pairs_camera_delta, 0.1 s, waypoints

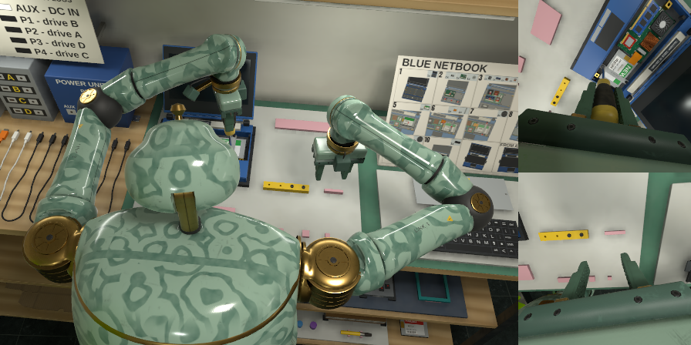R 172 4 1091, -4 55 83, 100 -5 8, 52. L -78 -127 1124, -2 59 81, -27 -78 56, 29. Base. Camera 1842, 3 -60 -80

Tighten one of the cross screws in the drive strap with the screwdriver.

R: position x=+0 y=+0 z=+1 rotation rx=+0.3 ry=-0.8 rz=-0.2 | L: position x=+0 y=-2 z=-1 rotation rx=-0.3 ry=-4.9 rz=-6.3 grip=-29 | base forward=+0 left=+0 turn_left=+0.0
